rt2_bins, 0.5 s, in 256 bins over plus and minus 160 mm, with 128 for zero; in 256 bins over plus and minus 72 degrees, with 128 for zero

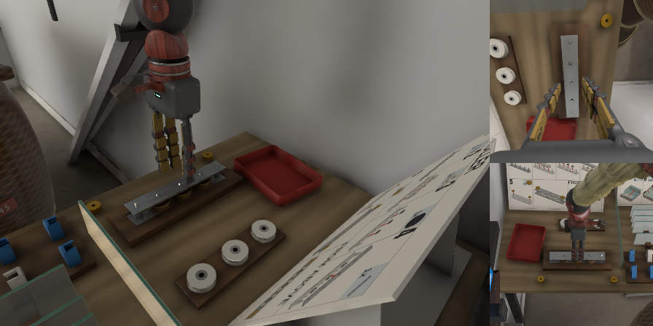R 493 182 85, 0 0 -100, -94 34 0, 48. Camera 790 -201 418, -32 76 -56, 91 42 5

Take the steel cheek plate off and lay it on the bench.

0 129 129 110 128 128 128 162
